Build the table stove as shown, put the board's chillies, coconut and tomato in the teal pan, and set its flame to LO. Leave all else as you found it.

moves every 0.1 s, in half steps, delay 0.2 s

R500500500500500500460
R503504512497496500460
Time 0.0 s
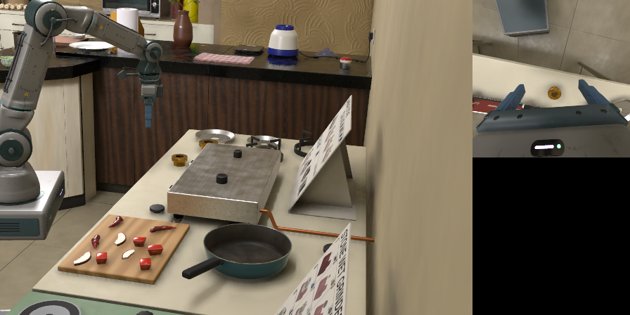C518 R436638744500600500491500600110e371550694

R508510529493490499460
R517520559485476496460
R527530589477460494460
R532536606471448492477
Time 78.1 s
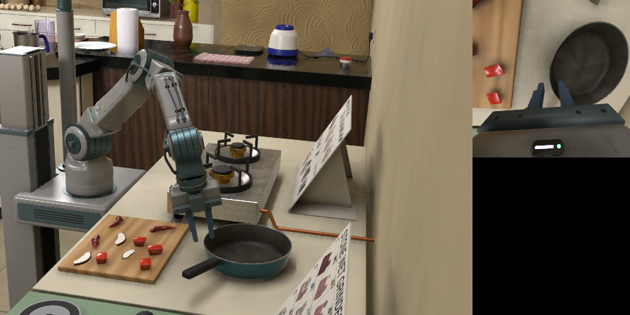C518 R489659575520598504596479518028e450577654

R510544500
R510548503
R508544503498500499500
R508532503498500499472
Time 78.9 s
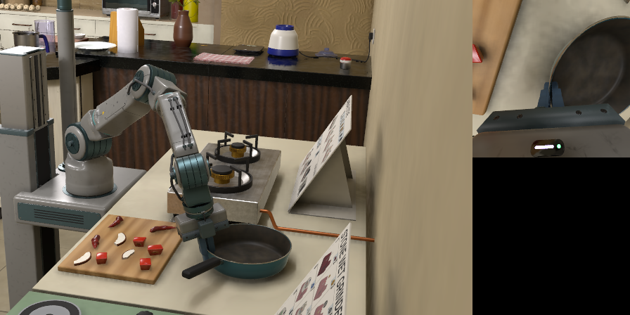C518 R493672573520598507591478535003e452586647

hold
R498492499
R498478499
R498464499
R500456500
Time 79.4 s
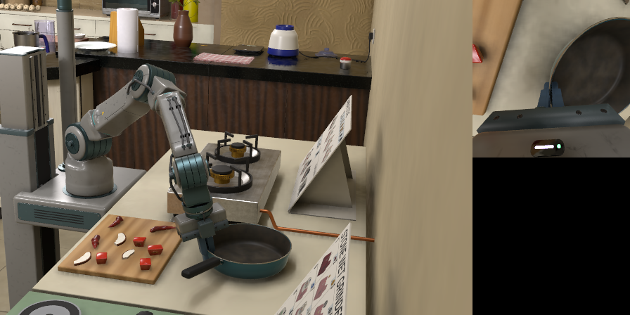C518 R493671573520598507592479535003e452585647

R502456501
R500460500
R500474500
hold
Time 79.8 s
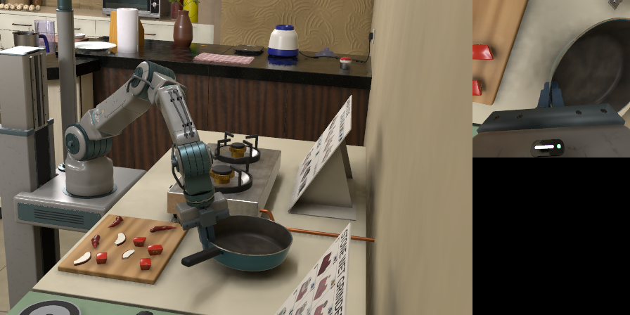C518 R492664573518598507592481534003e451584648

hold
R500496500501500496500
R500496500
hold
R500496500501500496500
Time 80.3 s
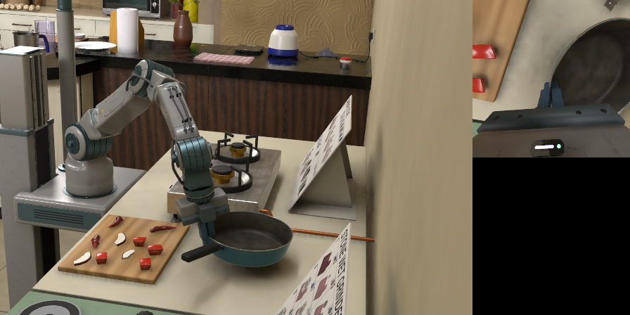C518 R492663573518598507592480534003e451583648

hold
R500488500
R502476501
R499456507
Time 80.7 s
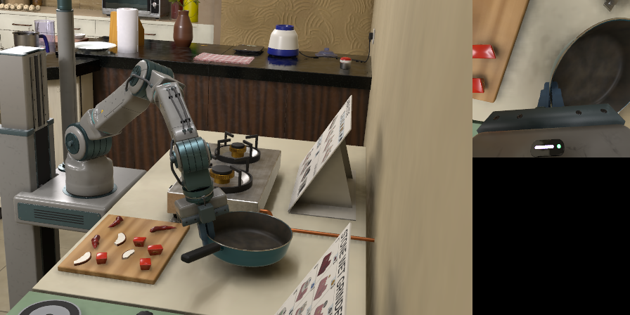C518 R492662573519598508592480534003e450583648

R495434516
R493416532
R489410550e482448552
R487414566e480440565
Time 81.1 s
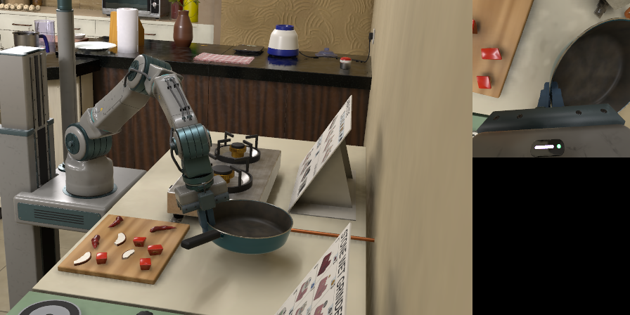C518 R492653575519598507592480534003e449580650

R485420575e469438569
R483426580e459436569
R481434586e452440571
R479442592e445442574
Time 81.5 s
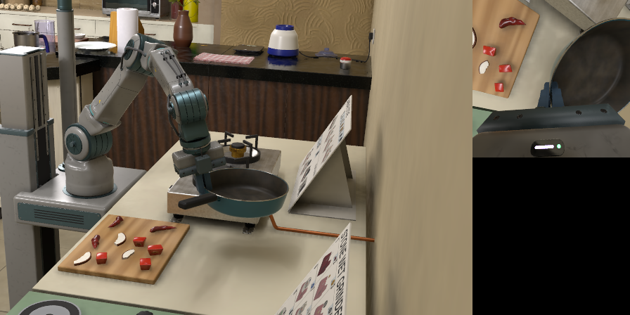C518 R489637588519598507592480534003e445568662

R478450597501502496500e438446573
R478460600e430450570
R478470602e422456564
R477482604e416462556
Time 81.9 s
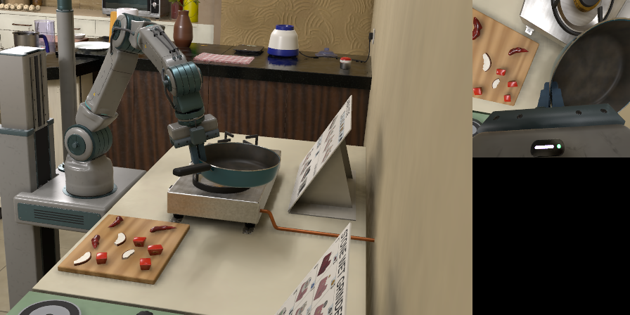C518 R485627606520598507592479533003e434557677

R476490606e411468549
R477500604e410474541
R478510602e411482529
R480516591
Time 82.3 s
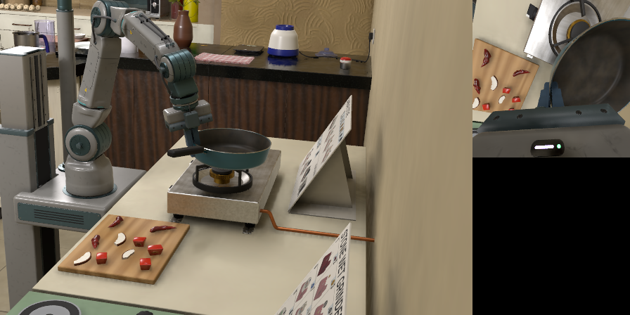C518 R480625627520598507592479533003e417549690

R482516578
R487510559
R493506538
R497502520
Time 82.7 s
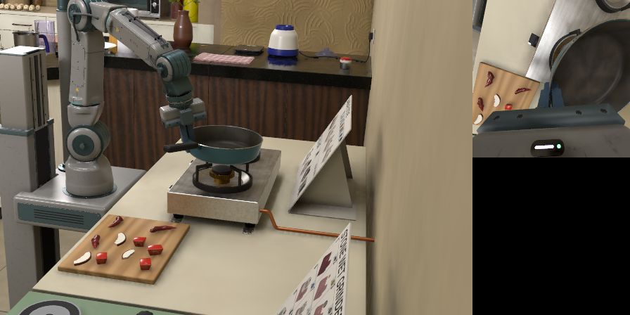C518 R476629646520598507592479533003e398546695

R498498509
hold
hold
hold
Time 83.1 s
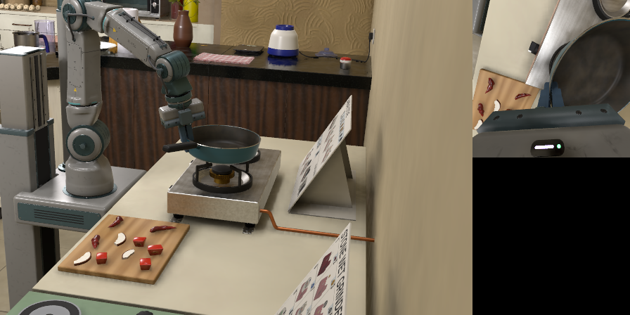C518 R475629649520598507592479533003e397546695

hold
R503510500501502496500
R503522500
R502526501501500496500
R500520500
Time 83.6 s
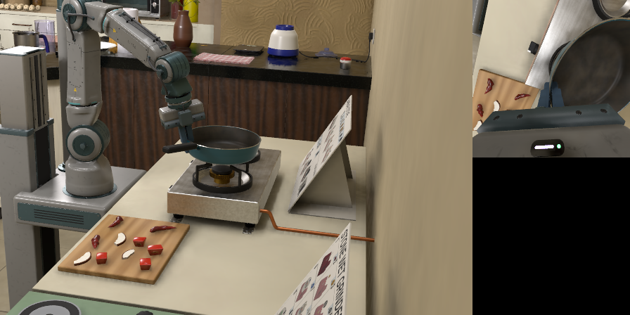C518 R476632649520598507592478532003e398546695

R500514500
R500512500
hold
R499508502
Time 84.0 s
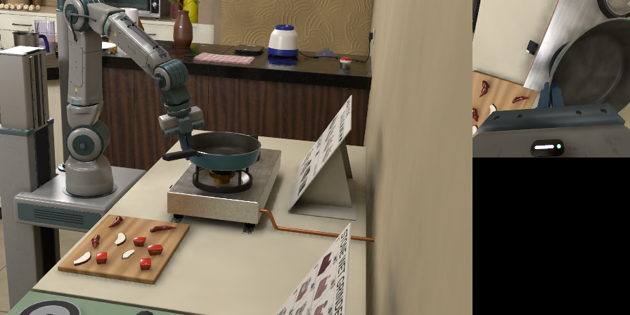C518 R476635649522597507591477533003e398546695

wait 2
R500506500500500503521
R498498499500500500500
R494480498
R488458499
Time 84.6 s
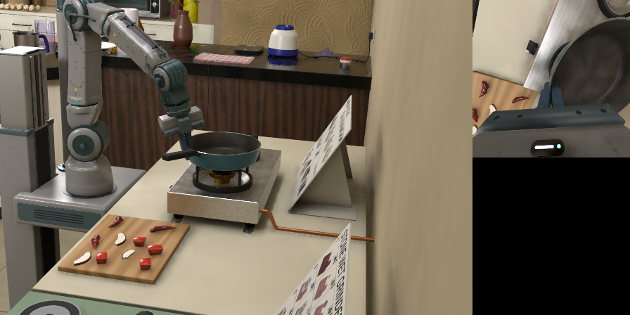C518 R476635649522597507592477533022e398546695

R487444497
R482442494500502503500
R465464480498506509500
R443498466496512518500
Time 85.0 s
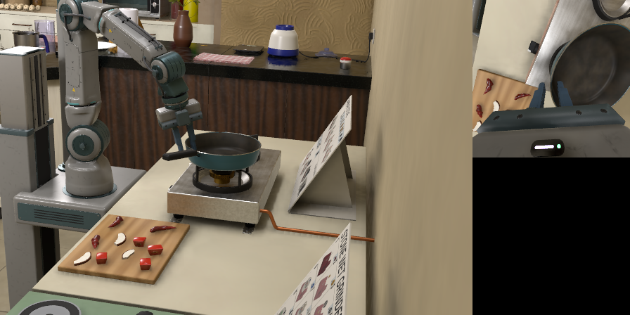C518 R474629648523597507591476533024e394546695

R420538450496522525500
R407566440495530526500
R404586438497536520500
R412596441499538514518
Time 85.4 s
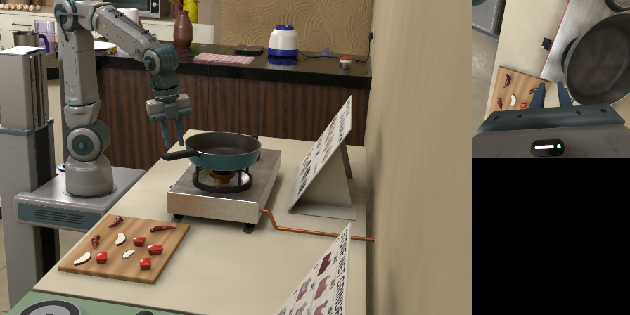C518 R461629640511599503597489523024e392546695

R416600445499538507500
R421602448499538504500
R427596453498532503500
R436584458499526504500
